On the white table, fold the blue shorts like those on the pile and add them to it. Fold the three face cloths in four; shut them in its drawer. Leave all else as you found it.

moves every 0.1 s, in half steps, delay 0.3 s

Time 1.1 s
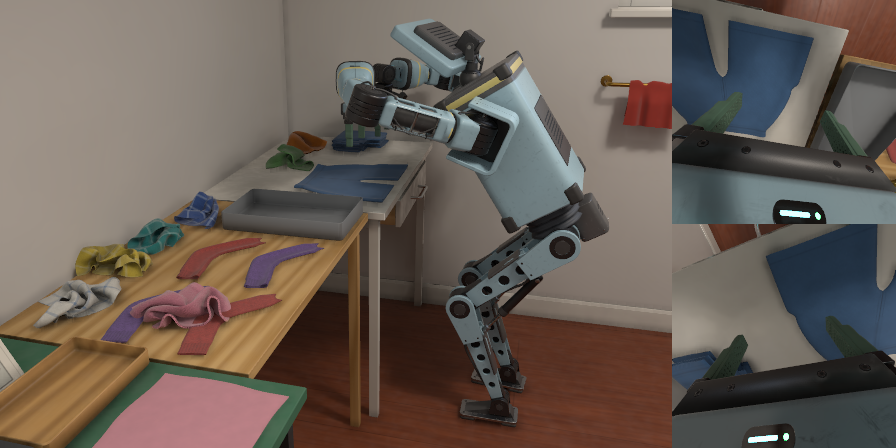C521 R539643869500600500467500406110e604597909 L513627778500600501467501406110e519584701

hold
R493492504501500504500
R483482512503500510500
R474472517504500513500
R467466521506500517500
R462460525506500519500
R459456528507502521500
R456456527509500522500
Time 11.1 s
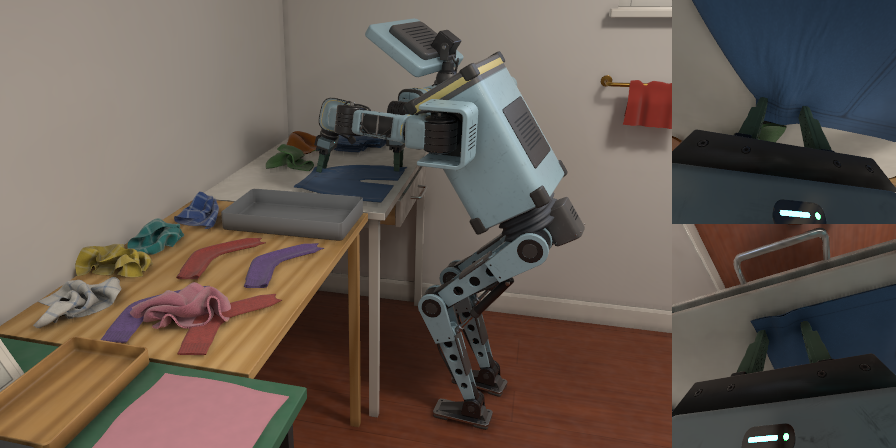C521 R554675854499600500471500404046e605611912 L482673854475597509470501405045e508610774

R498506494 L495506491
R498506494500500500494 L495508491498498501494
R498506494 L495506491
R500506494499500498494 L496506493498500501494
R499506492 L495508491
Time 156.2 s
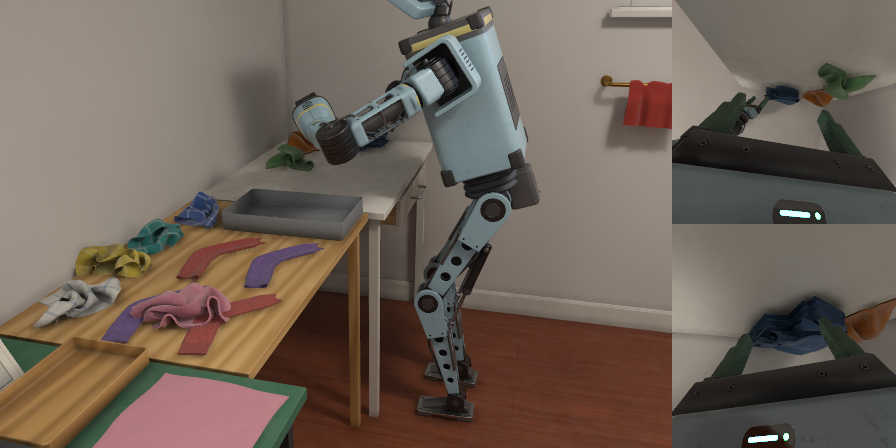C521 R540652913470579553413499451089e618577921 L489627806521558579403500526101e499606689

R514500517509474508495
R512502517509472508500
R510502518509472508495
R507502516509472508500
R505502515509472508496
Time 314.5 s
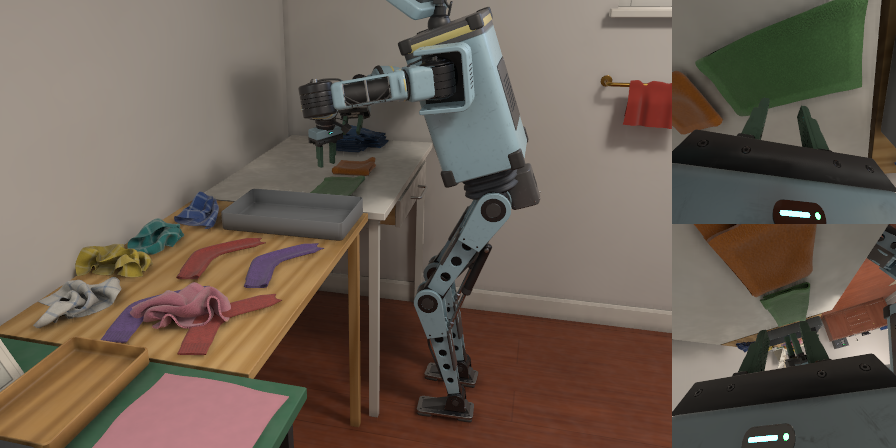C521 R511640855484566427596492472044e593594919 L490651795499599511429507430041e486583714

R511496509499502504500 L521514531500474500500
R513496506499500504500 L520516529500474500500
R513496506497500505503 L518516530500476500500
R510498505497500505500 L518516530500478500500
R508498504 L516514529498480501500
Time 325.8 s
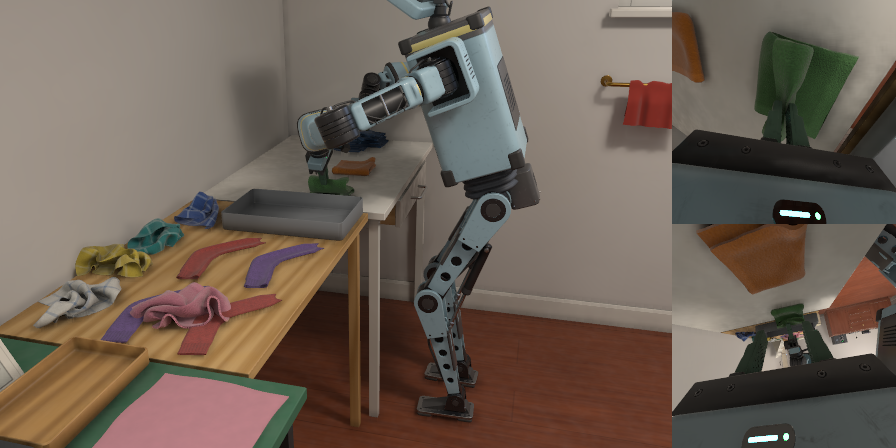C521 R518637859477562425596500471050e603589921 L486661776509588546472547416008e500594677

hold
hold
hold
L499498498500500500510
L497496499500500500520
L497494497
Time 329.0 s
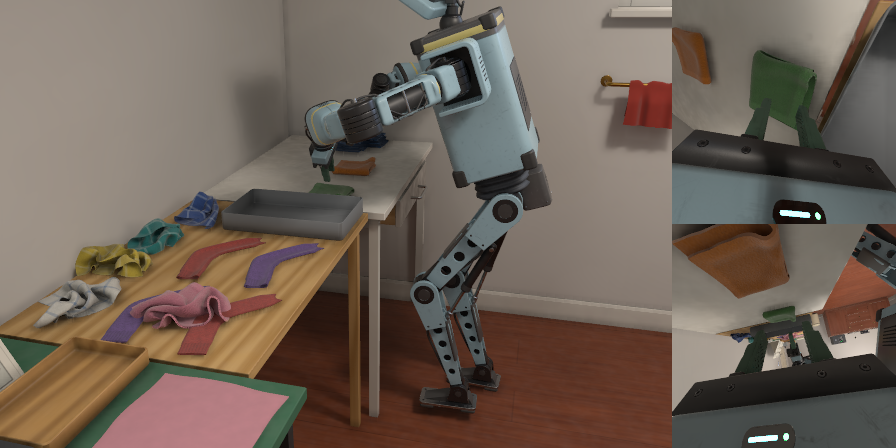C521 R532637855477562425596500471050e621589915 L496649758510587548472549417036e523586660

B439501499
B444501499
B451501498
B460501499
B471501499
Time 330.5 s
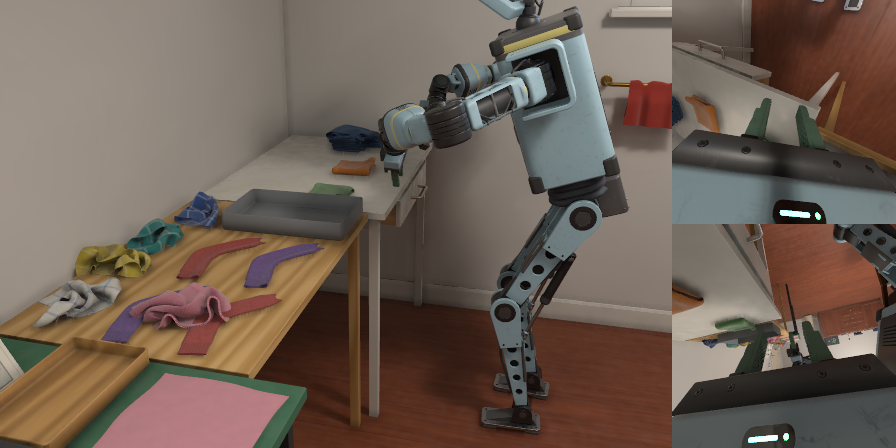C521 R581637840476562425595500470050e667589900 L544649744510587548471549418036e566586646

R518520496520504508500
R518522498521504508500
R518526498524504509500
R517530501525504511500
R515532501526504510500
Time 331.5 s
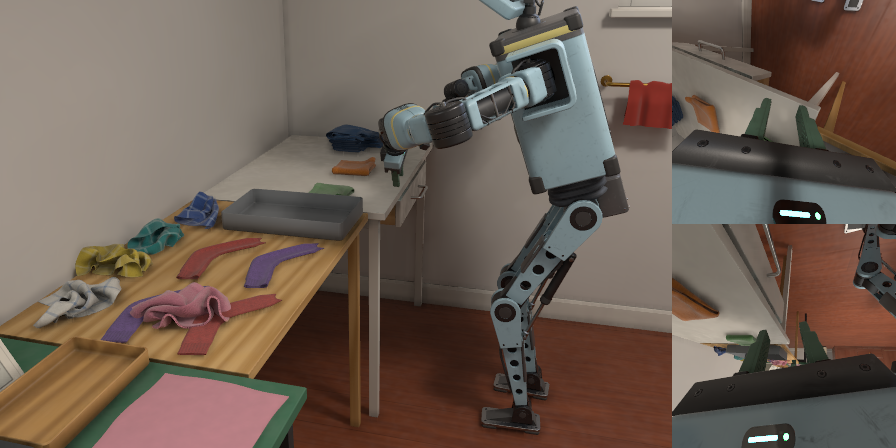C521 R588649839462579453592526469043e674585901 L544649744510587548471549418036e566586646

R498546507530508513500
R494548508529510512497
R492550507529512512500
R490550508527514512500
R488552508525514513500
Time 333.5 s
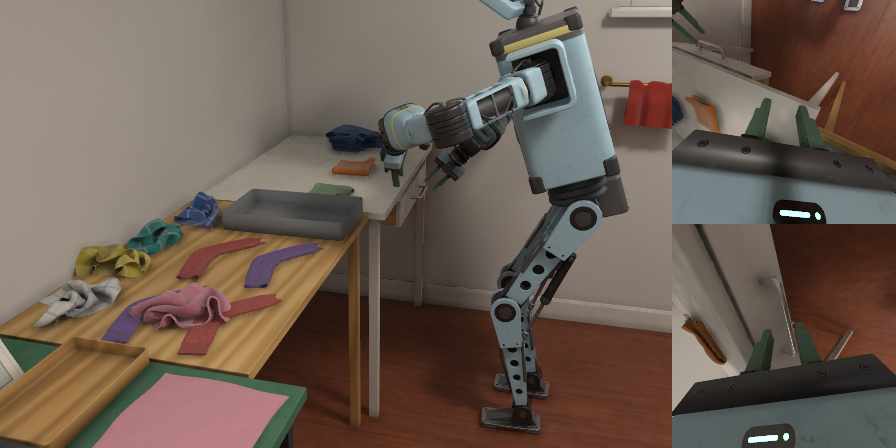C521 R582688843436574518571567479032e666620886 L544649744510587548471549418036e566586646

R483522506
R483520506
R482518504
R485514505
R490506503
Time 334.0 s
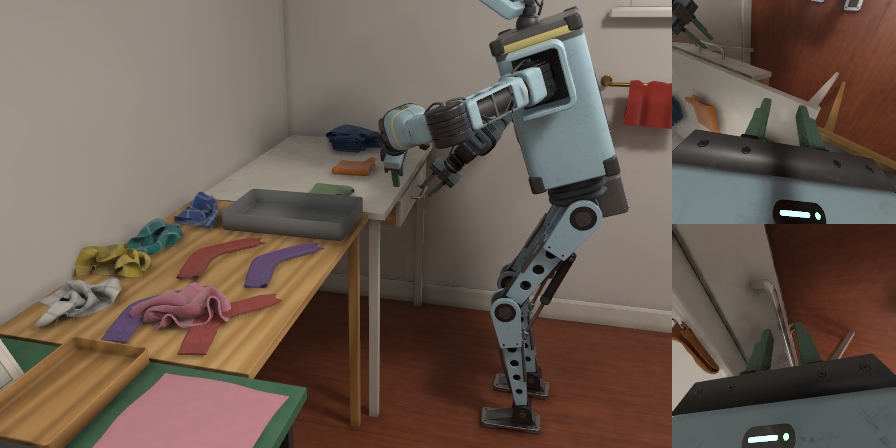C521 R578695844436575518572567479032e664623883 L544649744510587548471549418036e566586646

R498502501
hold
hold
R500500500500500500468
hold
hold
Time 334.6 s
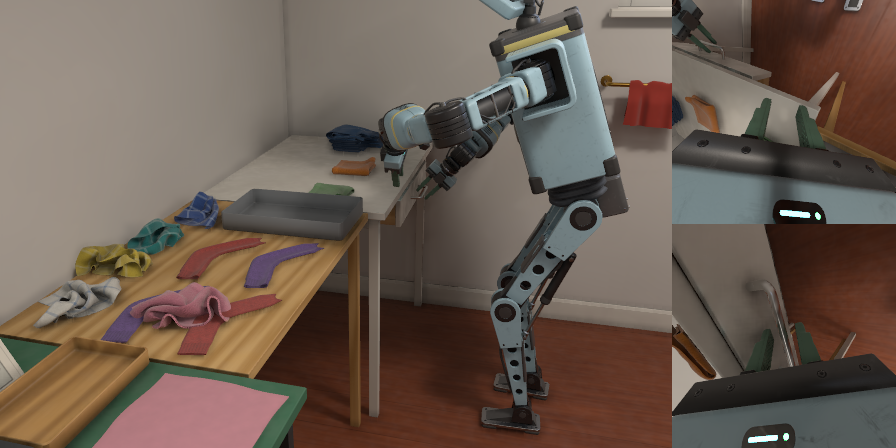C521 R576697845436575518572567479032e662624882 L544649744510587548471549418036e566586646

hold
R500500500500502500500
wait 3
R508500498
R517500494
R532502489
R542502486
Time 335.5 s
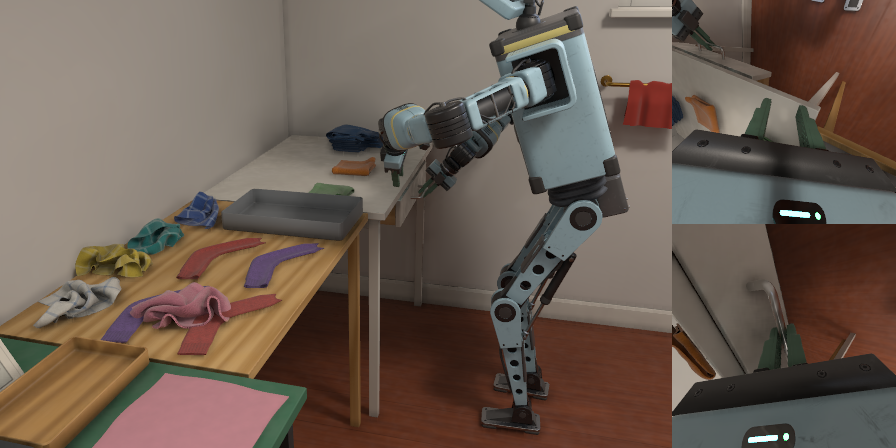C521 R576697845436574519572567480010e662624882 L544649744510587548471549418036e566586646

R548502485
R548502485
R549502484
R553502483
R555502482
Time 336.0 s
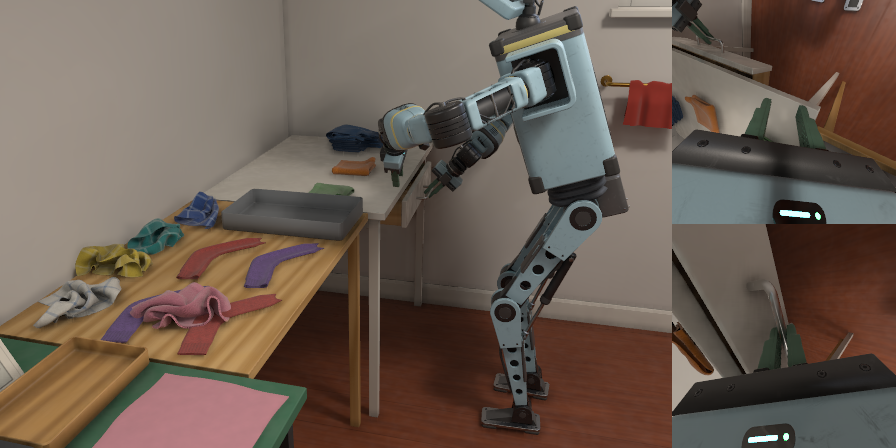C521 R583697843435574519571567480010e668624883 L544649744510587548471549418036e566586646

R557504481
R557504481
R559504481
R559504481
R559504481
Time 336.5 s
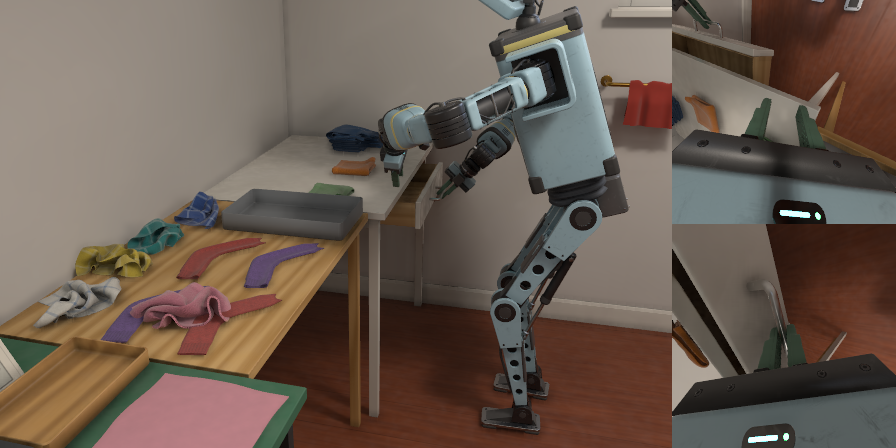C521 R594696839435574519571568480010e675623883 L544649744510587548471549418036e566586646

R559504481
R559504481
R559506481
R557506481
R557506481
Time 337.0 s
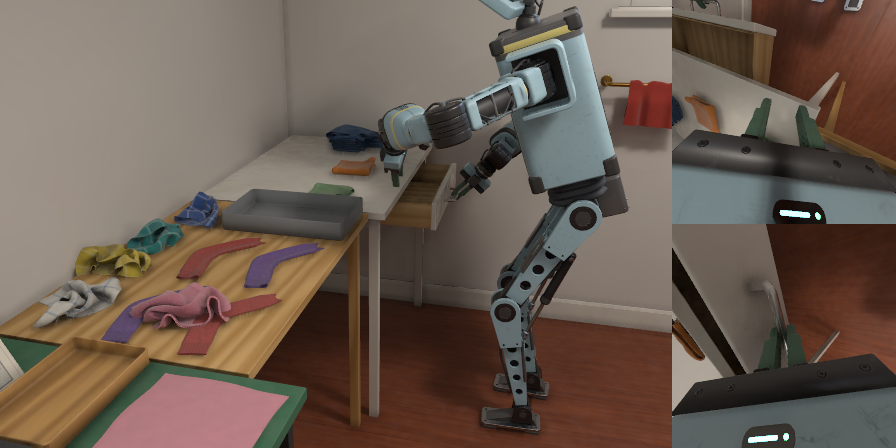C521 R607696836435573519571568480010e682622883 L544649744510587548471549418036e566586646

R555506482
R551506483
R549506482
R545506483
R543506484
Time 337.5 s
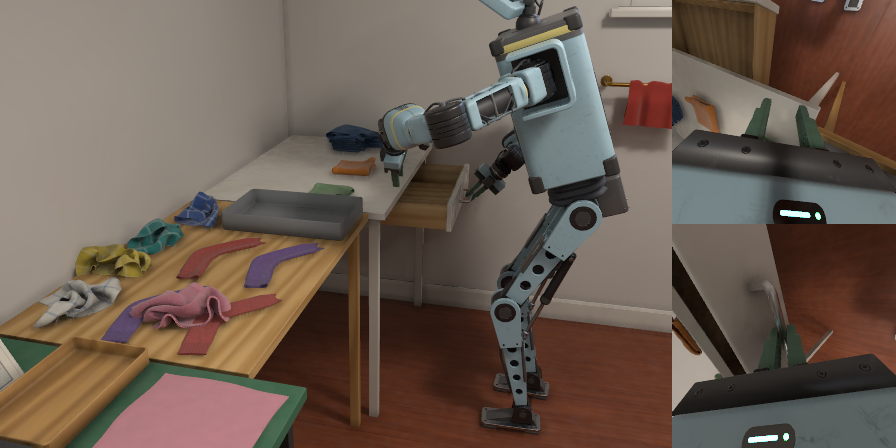C521 R619696832435573519570568480010e688620882 L544649744510587548471549418036e566586646

R536506486496500495500
hold
hold
hold
R500500500500500500500
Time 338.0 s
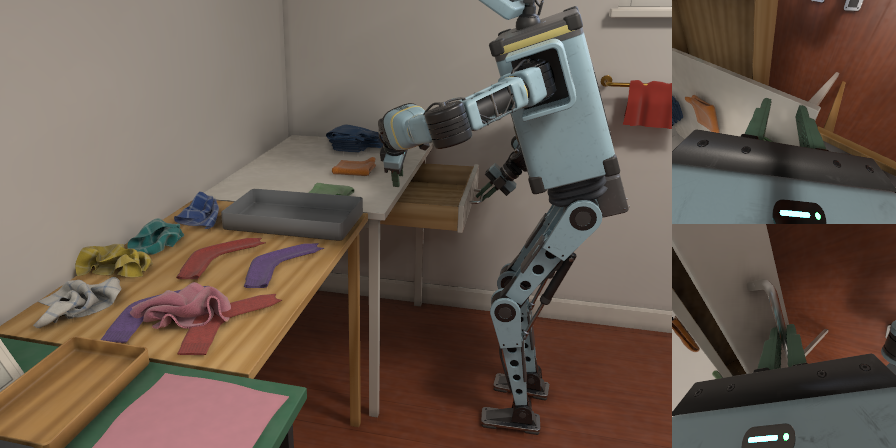C521 R627696830435574519571568480010e691620881 L544649744510587548471549418036e566586646

hold
hold
hold
R500500500500500500514
hold
hold
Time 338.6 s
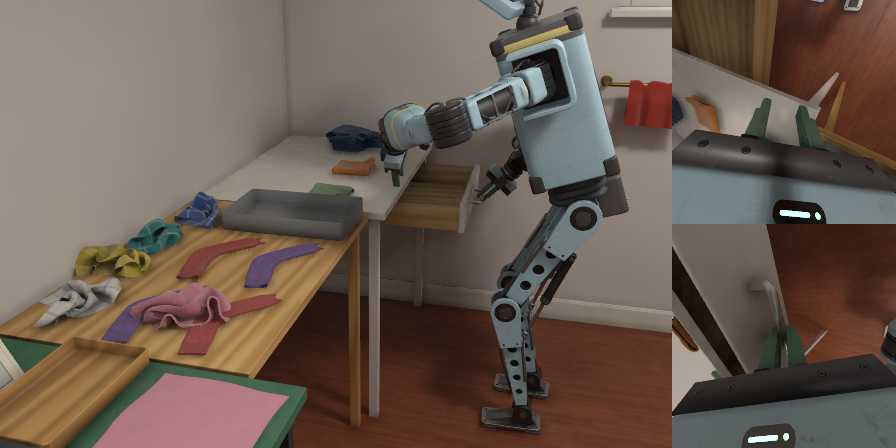C521 R627696830435574519571568480010e691620881 L544649744510587548471549418036e566586646

hold
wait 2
R523488493497500497500
R541474484
R532458489502500506500
R508442499505500515500
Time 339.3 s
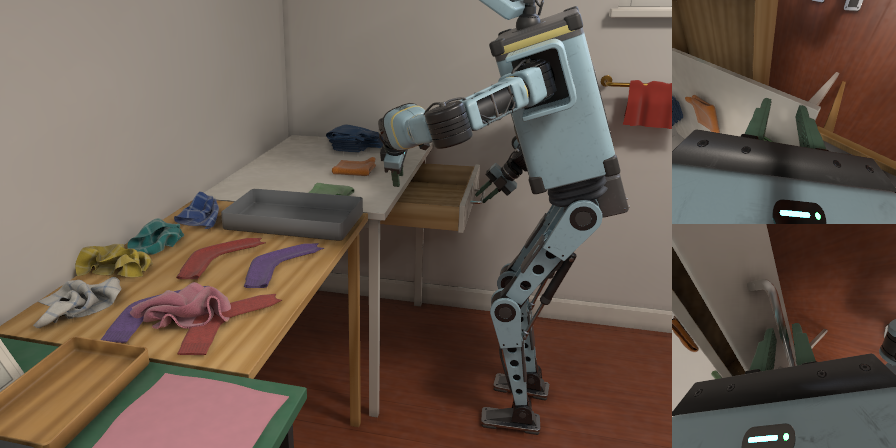C521 R629695829436574519572567479024e692619882 L544649744510587548471549418036e566586646

R490430508505502522500
R476426510506502525504
R468436512505500522500
R462452512504500513504
R449466512
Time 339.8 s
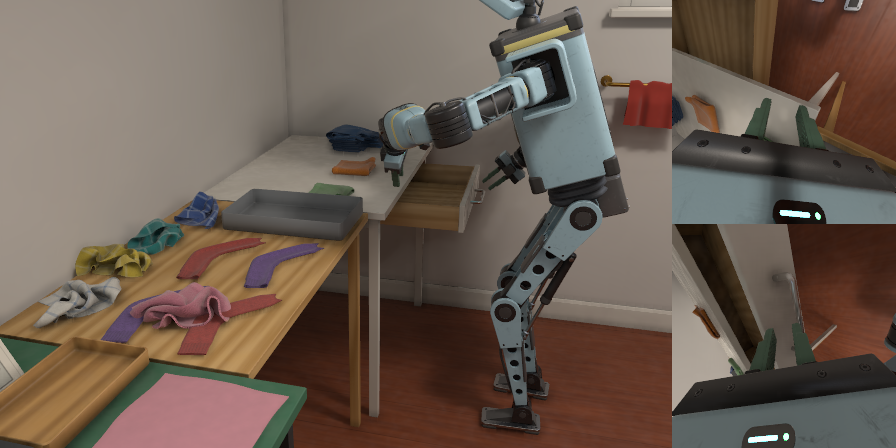C521 R630678829426564522561577481028e696614884 L544649744510587548471549418036e566586646

R439476513501500502503e470504510
R437486512
R442492510
R466496505
hold
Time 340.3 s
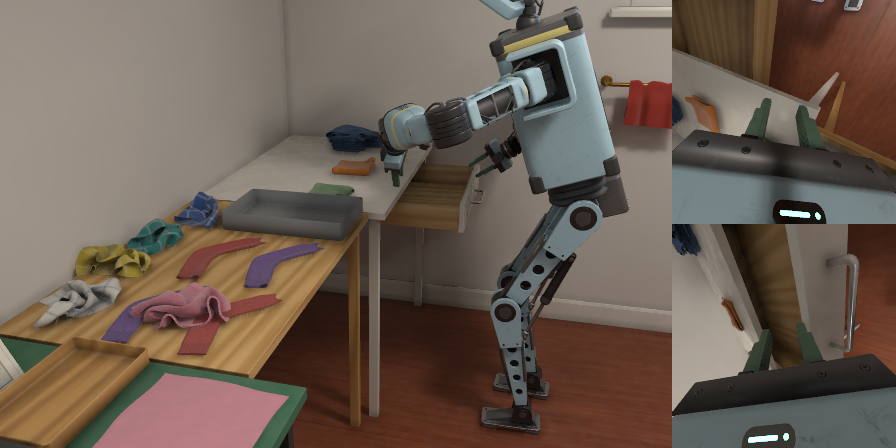C521 R616670833422559523556581483035e690613886 L544649744510587548471549418036e566586646

hold
hold
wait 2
R486494502496508499500 L495494504496500501500
R470486505491516497503 L487488506493498504500
R461480509489518497500 L482486510492498507500
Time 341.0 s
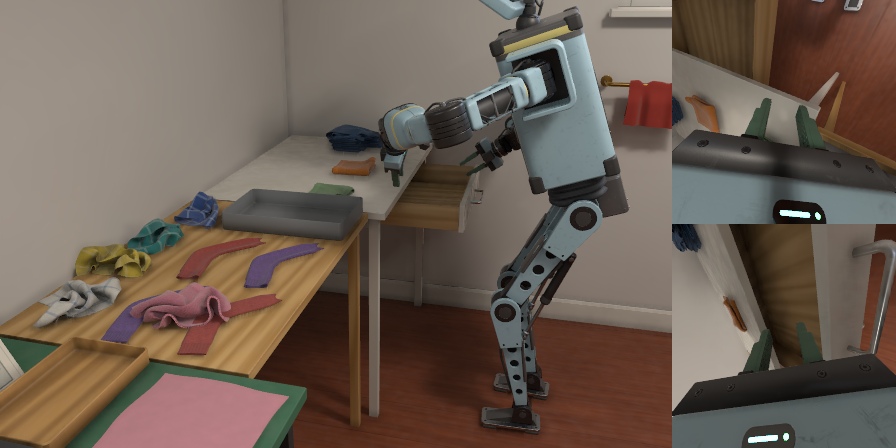C521 R612669833422559523556581483035e688614886 L544649744510587548471549418036e566586646

R457480510489520497500 L482486510492500507503
R452478507488522495500 L482484510489498506500
R449476506485524494500 L481484513487498506500
R446476507485526494500 L477484514488498508500
R442478508486526496503e441536475 L475484512488498508500
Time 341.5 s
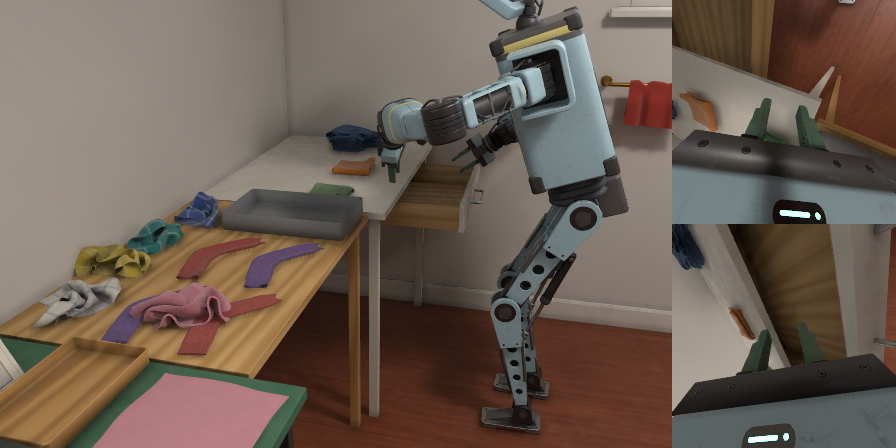C521 R602665835428563529554577467038e682621883 L541646746506591542470542414039e562584651

R439478507484528497500e434534473 L475482514488498508500
R435476506484528495500 L473482515488498508504
R432476505484528495500 L471484516488498508500
R430478506484530495503 L470484516486498509500
R427480507484530495500 L470484516486498509500
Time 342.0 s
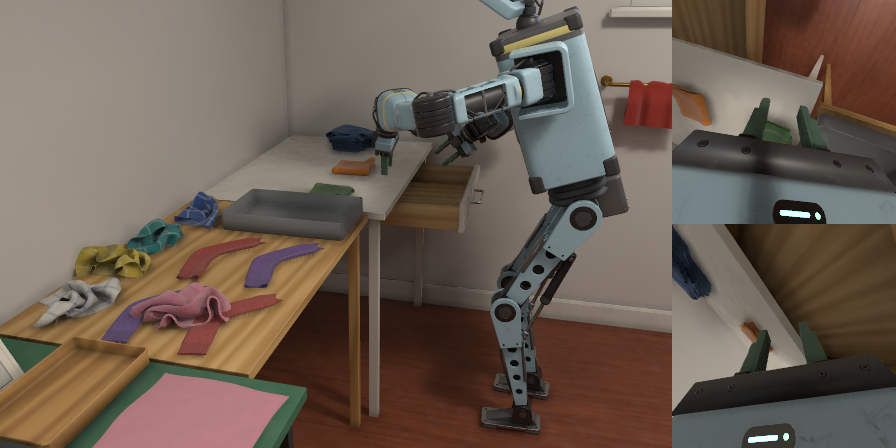C521 R587659837439571536546568443041e666631876 L534641750498595531469529409040e557581659

R423480504484530495500 L468484517486498509500
R423480502482530495500 L468486517486498509500
R423482502482530495500 L468486517486498509500e483478544
R421482503484530495500 L466486517486498509500
R420482501484530495500 L464486518486498509500
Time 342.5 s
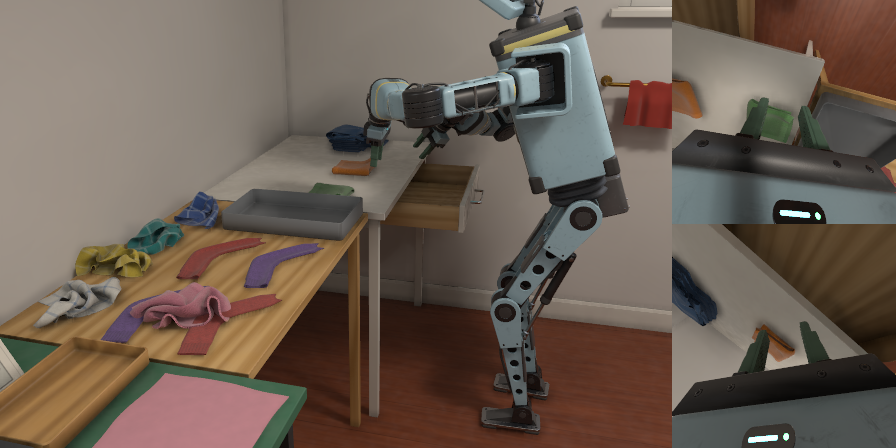C521 R566653839454580539530555422044e643637863 L526637754490598519470515406043e551578670

R420484499484530495500 L466490517486498509500
R420484499484528497500 L466488517486498509500
R420486499484528497500 L466488517488498508500
R420488499486526496500 L466488517488500508500
R423488496486524496500 L466490517488500508500
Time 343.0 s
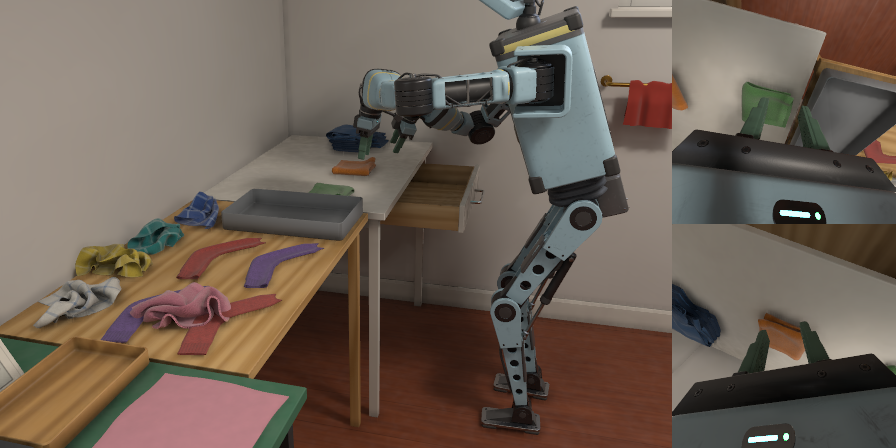C521 R544649839470588536508540409044e620633849 L516633759482598505471500404043e547573683

R425488497486524496500 L468492517490498508500
R430490498487524498500 L470494516490498508500
R432492497489522499500 L471492514490498508500
R438492497491518499500 L473494513492498507500
R444492497491516499500 L477494512493500504500
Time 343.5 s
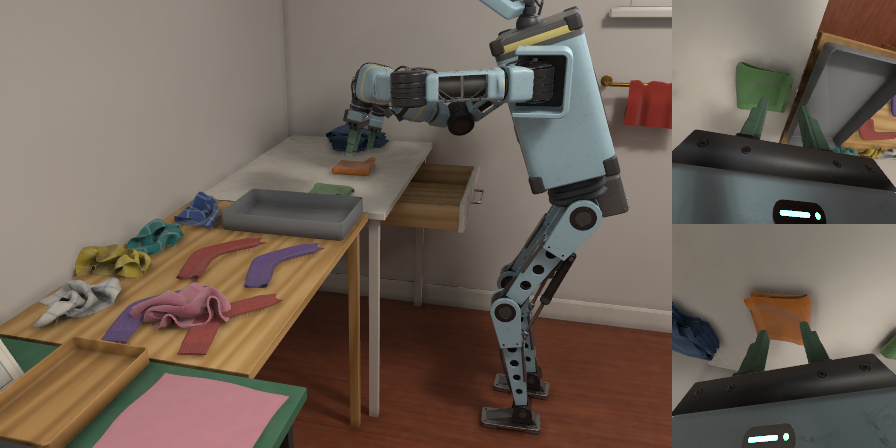C521 R523646838483594529486527405044e601618837 L507631764475597494473487405043e546571695

R466496498494510500500 L485496507e500490521
L494498502499500503500
hold
L503502501500500500500
hold
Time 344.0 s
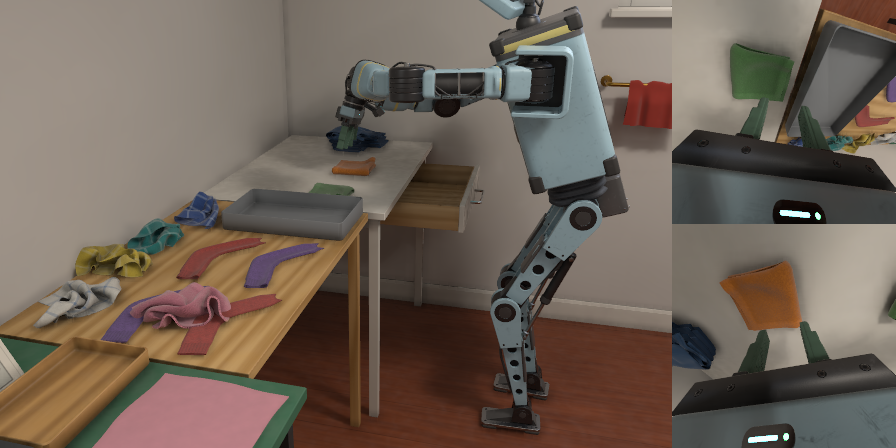C521 R510644837489597524473520406044e591604831 L501629767471595488474480406043e546569702

hold
R501510502e499510503 L502510499e497522499
R502530499499500498500e498534501 L503528501499500498500e492568496
R504550499499500496500e495562497 L502548499499500496500e491608497
R502554499e495572497 L500554500e491620497
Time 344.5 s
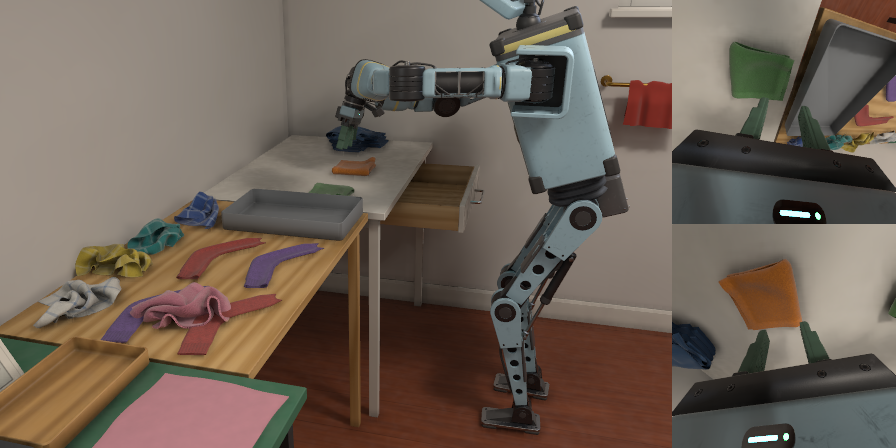C521 R510645837488596524473520406044e592605831 L501629767471595488474480406043e546571702

R498548501e497568497 L498548501e496612501
R498538501e495560497 L500538500e499594503
R497532499501500502500e494556496 L500534500499500503500e500590506
R498524501e494552496 L499526503e501586510
R498512501501500502500e492542496 L499512503501500502500e502576514
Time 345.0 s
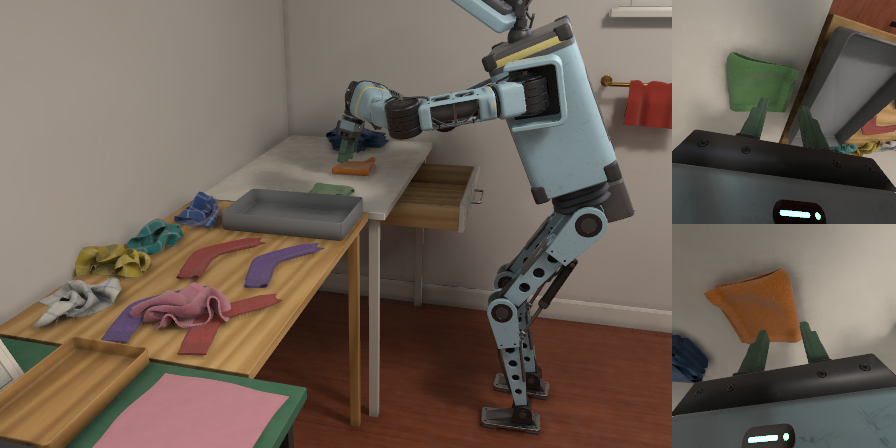C521 R511659837490597523474520406044e591623831 L502643767473595487474480406043e544601702

R496496501e494518496 L498496501e506544511
Re499500496 L500496500e504516505
hold
hold
hold
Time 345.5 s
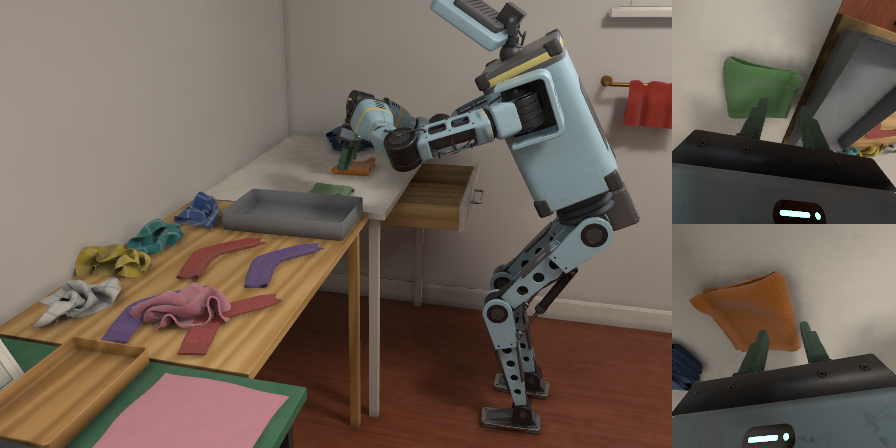C521 R510661838488596524473520406044e589631829 L501646767471595488474480405043e545616704

R500512500
R501520502
R499526503502500499500
R499528503
R499530503
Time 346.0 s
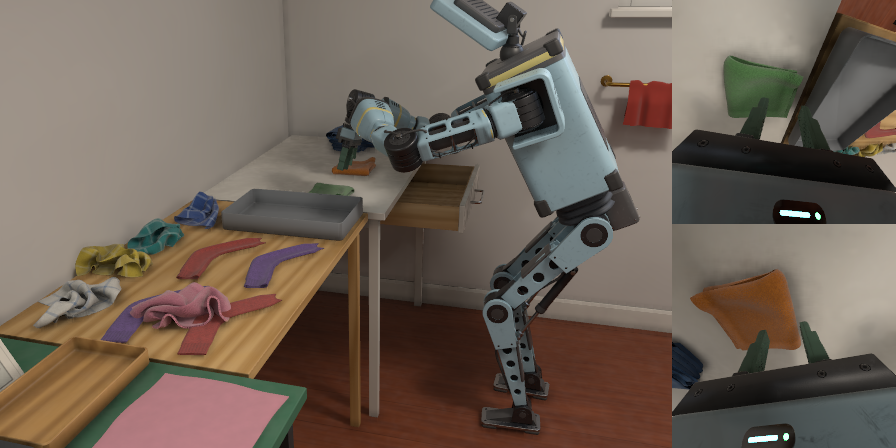C521 R510663837489597523473520406044e589632829 L502647767471595487474480405043e545616705

R499528503
R499526503
R499522503
R498512501
R500504500
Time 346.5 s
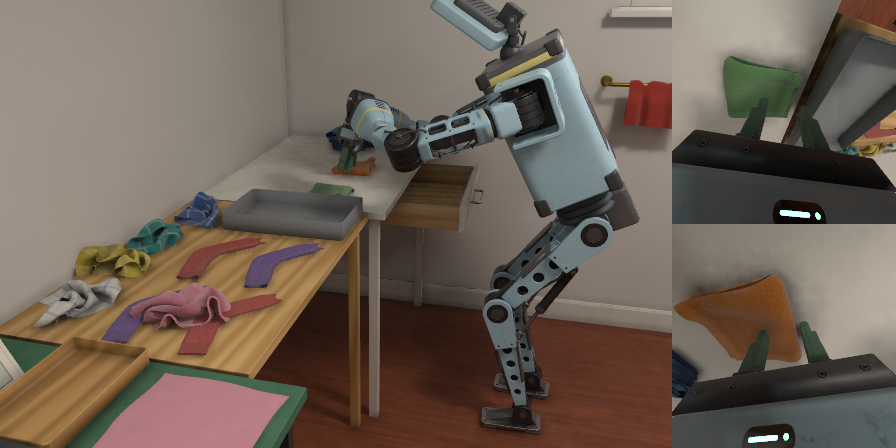C521 R509671838489596524473521406044e590634829 L502647767471595487474480405043e545616705

hold
hold
hold
R500502500
R500504500
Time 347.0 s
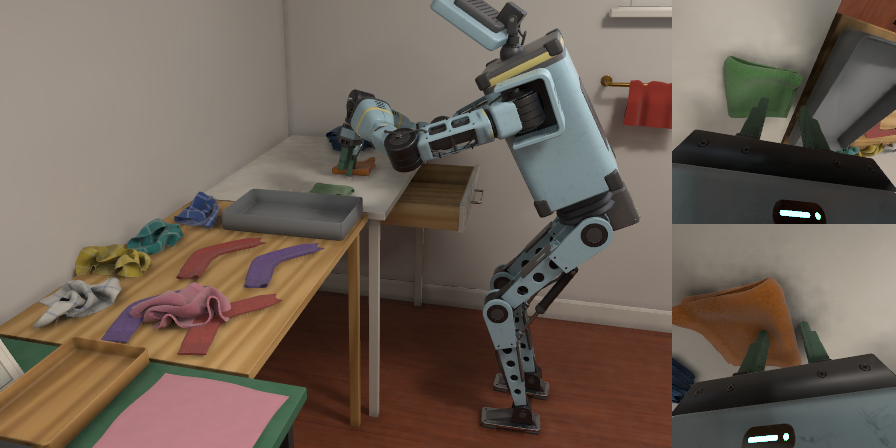C521 R509673838489596524473521406044e591634829 L502647767471595487474480405043e545616705

R500506500
hold
R500504500
hold
R500504500
R500506500500500500495
R501506502
R501504504500500500494
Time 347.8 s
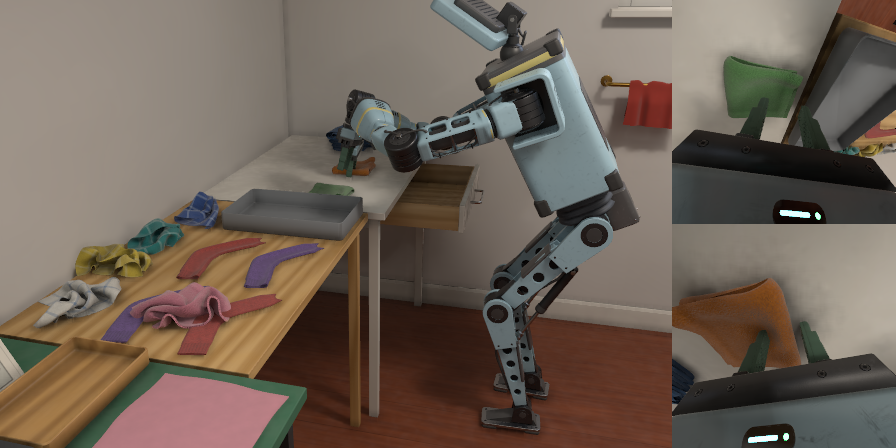C521 R509673838489596525473521406044e591634829 L502647767471595487474480405043e545616705

R502504506
R502506506498500501494
R502506508
R502506506500500500494
R502506508
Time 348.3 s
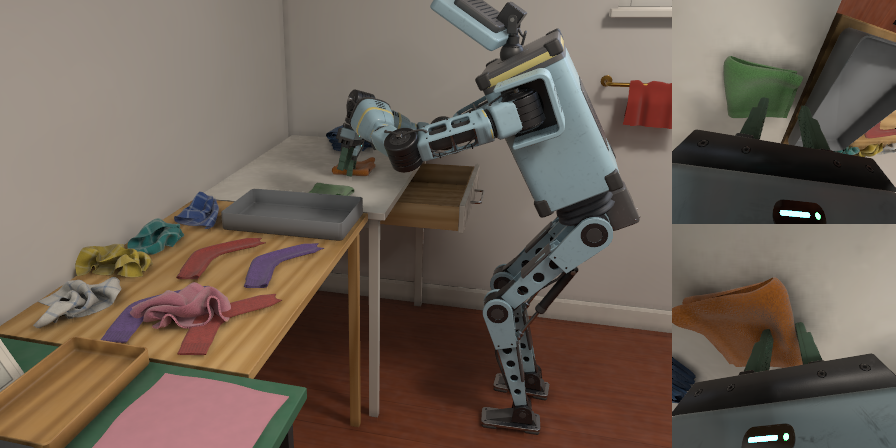C521 R510673839488596525473521406028e591634830 L502647767471595487474480405043e545616705

R502506508499500498493
R503506510
R502508508498500501493
R503508510
R502508508499500498495
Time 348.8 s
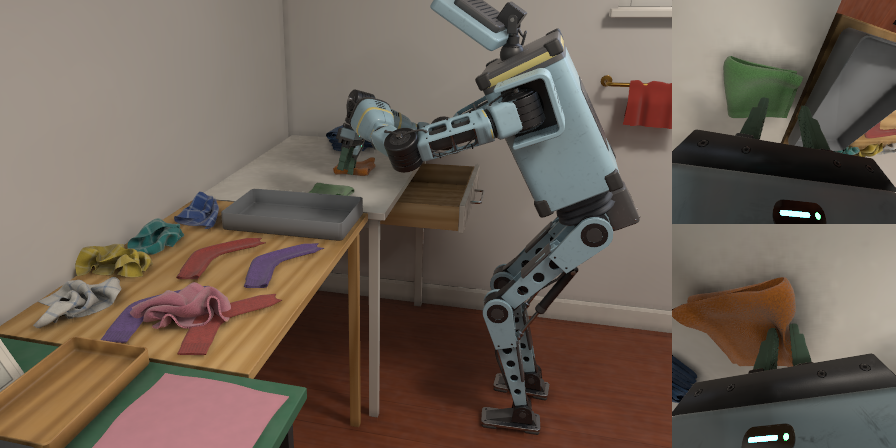C521 R510673841488596525473521406017e591635830 L502647767471595487474480405043e545616704

R502508508
R502508508499500498495
R502508508500500500495
R502508508500500500495
R502506508499500498495
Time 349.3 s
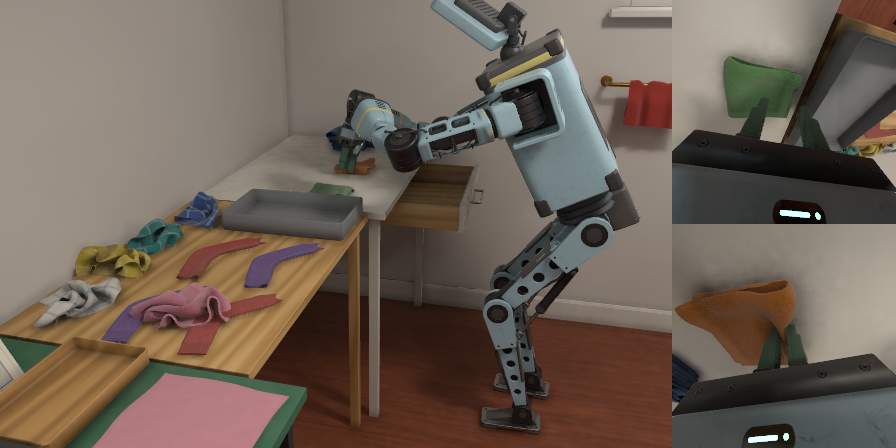C521 R510673842488596525473521406009e592635831 L502647767471595487474480405043e545616705

hold
hold
hold
Re503498510
Re502494525
Re501490535
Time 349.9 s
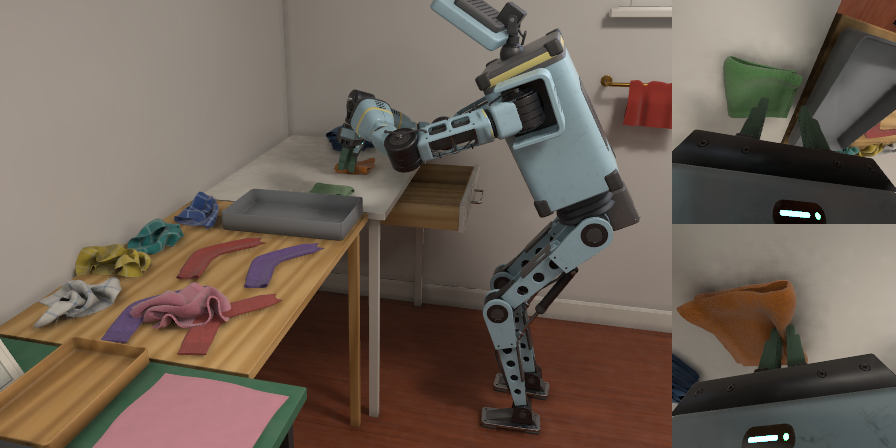C521 R511673843489596524474521406009e592635832 L502647767471595487474480405043e545616705

Re502488537
Re501486535
Re499482536
Re499480536
Re498478534
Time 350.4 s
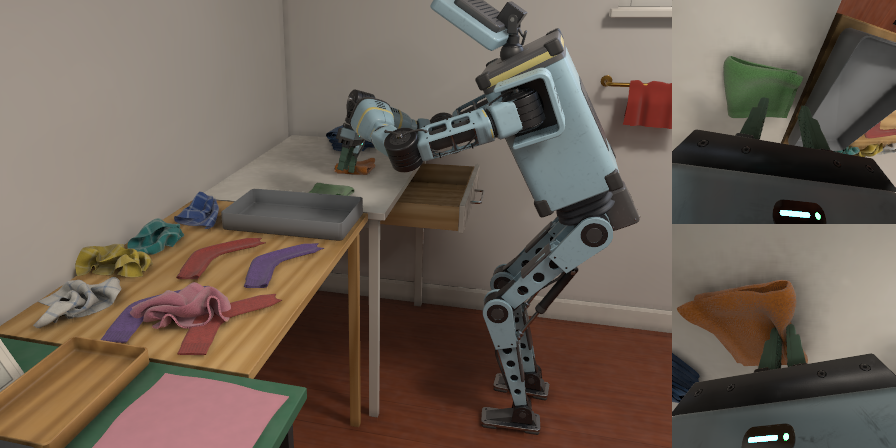C521 R510673843488596525474521406009e592632840 L502647767471595487474480405043e545616704

Re497476530
R501506504e499474528
R501506504500502500500e496472527
Re496472527
R501506504e495470523
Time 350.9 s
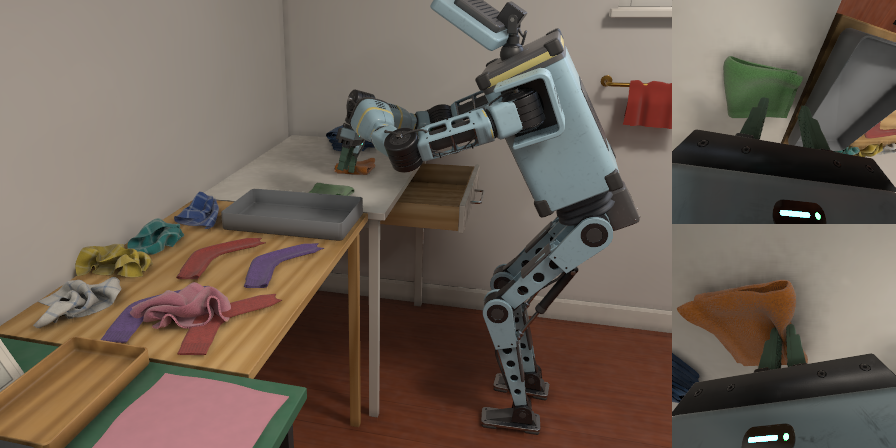C521 R510673843488596524474521406009e591625848 L502647767471595487474480405043e545616704

Re496468520
Re495466518
Re495466516
Re494464513
Re493464511
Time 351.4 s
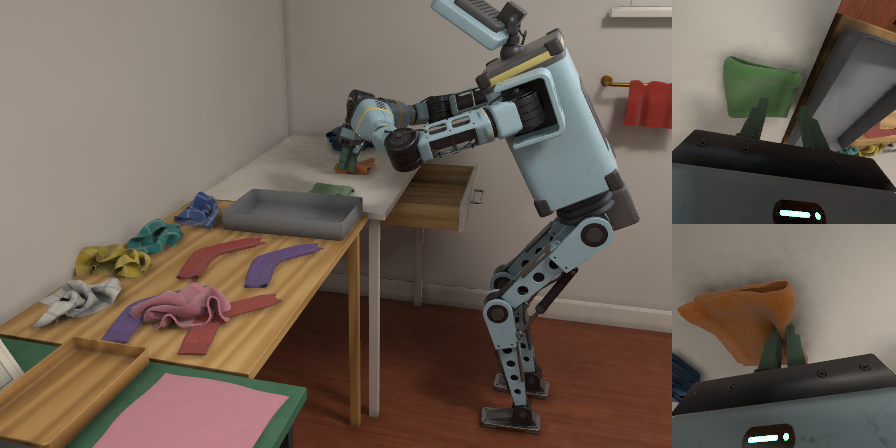C521 R510673843488596524473521406009e590617854 L502647767471595487474480405043e545616704

Re492464509
R499506504e493464504
Re492462501
R502504506e492464501
R503492510504502499500e497470503 L497504505
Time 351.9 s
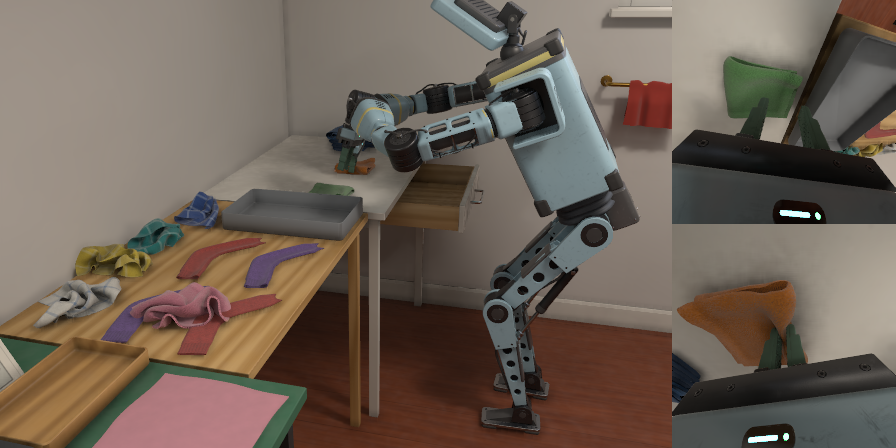C521 R510673843488596524473521406009e588607857 L502647767472595487474480405043e545616704

R505478515508502498500 L494504508501500502500e497492503
R508468518508502498500 L495504510e496486501
R508460518510504497500 L494502508e496486506
R511460520510504497500 L495504510e498492507
R511460520510502499500 L495506510
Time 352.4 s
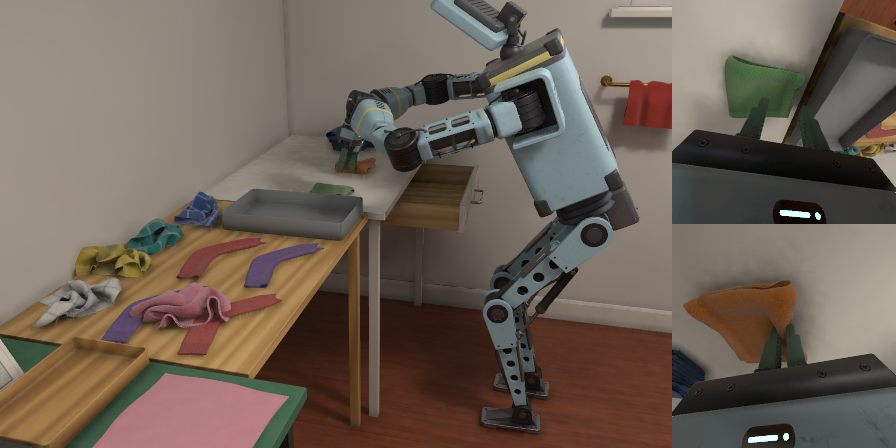C521 R511670845489596527473524407009e587599858 L501648768471595488474480405043e545615705

R512456525510502499500 L497504511
R516454524508502498500 L497506511
R521452525505502496500 L497506511
R524450524504502499500 L497506509
R531452526506502498500 L497506509
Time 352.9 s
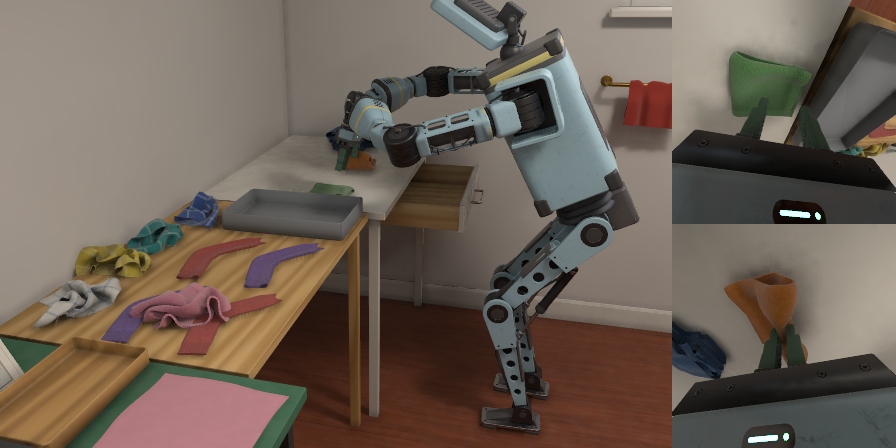C521 R514658851491593535471532410009e589592863 L500649771471595488475480405043e545614708

R534458527506502498500 L497506511
R536470526506502498500e525476532 L499506511
R538482526e525480532 L499506511
R542488524 L497506511
R548492524501502497500 L497506511
